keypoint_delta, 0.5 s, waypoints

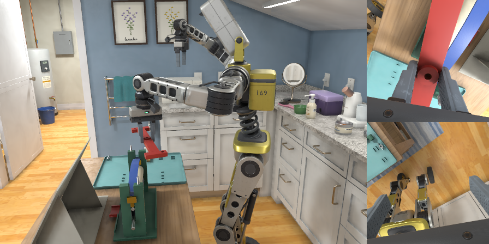R -16 154 1685, 0 100 0, 25 0 97, 110. L -141 361 1017, 0 100 0, -95 0 -31, 30. Base. Camera 635, -1 28 96, 100 2 0

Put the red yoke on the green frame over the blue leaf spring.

R500500500 L457529443528499513473499486 B500500500
